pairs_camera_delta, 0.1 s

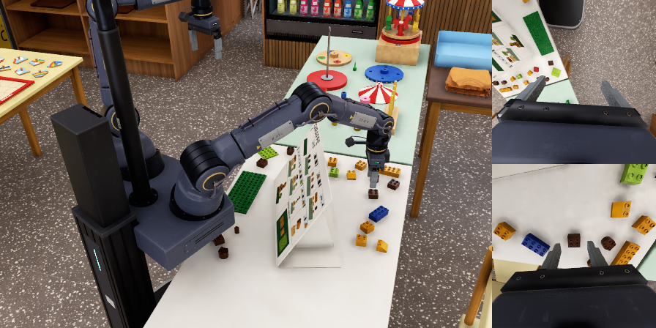R 430 51 1686, 4 82 58, 8 -58 81, 52. L -135 -385 1685, 5 81 58, -72 -38 58, 110. Base. Camera 1118, -5 -81 -58

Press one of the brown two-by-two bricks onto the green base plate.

R: position x=+10 y=+16 z=+10 rotation rx=+0.3 ry=+2.3 rz=+1.4 | L: position x=+0 y=+0 z=+0 | base forward=+0 left=+0 turn_left=+0.0
